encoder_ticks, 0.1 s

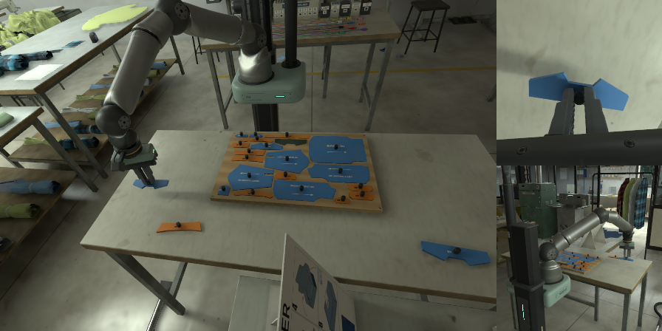R joints 33 57 22 64 -21 62 -29, 659 -250 70, 1 -1 -100, 32 -95 1, 10. Torso joints 523. Base. Camera 1104 217 616, -68 -21 -71, -17 98 -12
2422,2697,2293,2781,1811,2748,1716,10,523,0,0,2048

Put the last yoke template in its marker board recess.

2408,2616,2292,2939,1820,2679,1776,0,523,0,0,2048
